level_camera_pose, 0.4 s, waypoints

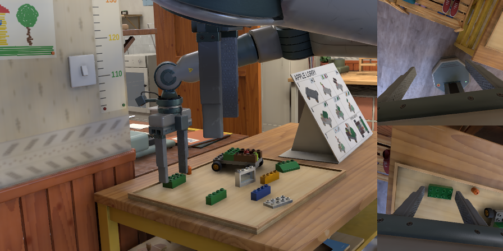R -57 371 1192, 0 100 0, 55 0 83, 80. L 41 122 638, 0 100 0, 24 0 97, 128. Base. Camera 1212, -1 20 98, 100 5 0
R486593548500600500555500583080 L510531410500600500524500597128 B500500500

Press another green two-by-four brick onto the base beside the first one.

R486596548500600500554500584080 B500500499
